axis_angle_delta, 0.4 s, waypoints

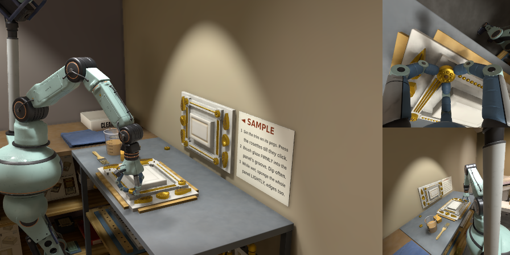R 295 -489 43, 0 1 -100, -2 100 1, 30, tips 0 -24 132, 20 11 132, -20 11 132. Base. Camera -225 -1932 755, 46 84 -27, 88 -48 1

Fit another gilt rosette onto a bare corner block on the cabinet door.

position: 0.0 0.1 -1.0; gripper: 1.5; thumb: 0.0 0.2 -0.1; index: -0.5 -0.1 -0.2; middle: 0.5 -0.2 -0.2
base: 0.0 0.0 0.0
